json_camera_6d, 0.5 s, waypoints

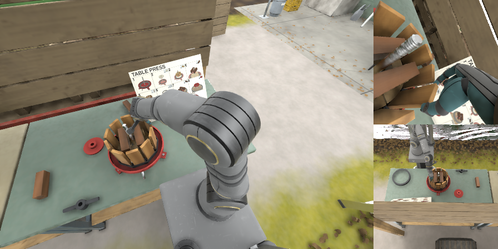R -183 -25 674, 18 44 88, -63 -63 45, 29, tips 12 11 105, 13 67 106, 5 38 53. Base. Camera 747, 0 -57 -82
{"arm": {"position": [-0.183, -0.025, 0.674], "rotation": [-0.754, 0.634, -0.169, -0.633, -0.634, 0.445], "gripper": 0.029, "thumb": [0.012, 0.011, 0.105], "index": [0.013, 0.067, 0.106], "middle": [0.005, 0.038, 0.053]}, "base": [0.000, 0.000, 0.000]}

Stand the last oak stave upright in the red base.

{"arm": {"position": [-0.181, -0.016, 0.683], "rotation": [-0.771, 0.569, -0.286, -0.633, -0.638, 0.438], "gripper": 0.013, "thumb": [0.013, 0.022, 0.103], "index": [0.013, 0.055, 0.104], "middle": [0.005, 0.037, 0.053]}, "base": [0.000, 0.000, 0.000]}
